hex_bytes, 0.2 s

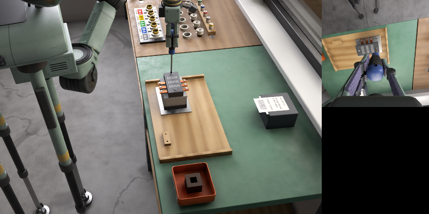R 31 740 1136, 0 100 0, 2 0 100, 31. Base. Camera 1012, -1 69 72, 100 1 0

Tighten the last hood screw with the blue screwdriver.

8147EB801805804DBBD1D800800800
